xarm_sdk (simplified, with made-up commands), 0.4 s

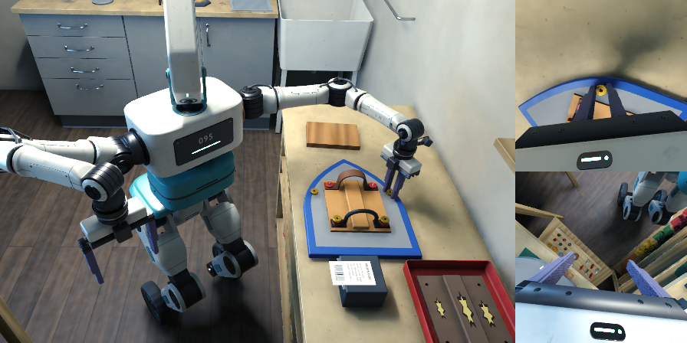R 360 -360 1005, 0 0 -100, 0 100 0, 128. L 495 507 836, 0 0 -100, 99 -16 0, 27. Base. Camera 1010 -504 1829, -58 47 -66, 62 79 2
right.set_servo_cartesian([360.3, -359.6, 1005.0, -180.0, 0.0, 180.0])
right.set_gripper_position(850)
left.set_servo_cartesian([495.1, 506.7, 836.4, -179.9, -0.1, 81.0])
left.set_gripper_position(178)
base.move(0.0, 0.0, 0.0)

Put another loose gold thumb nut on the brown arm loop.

right.set_servo_cartesian([360.2, -359.7, 1005.0, -180.0, 0.0, 180.0])
left.set_servo_cartesian([481.9, 500.3, 885.6, -180.0, -0.1, 81.0])
left.set_gripper_position(2)
base.move(0.0, -0.1, 0.0)
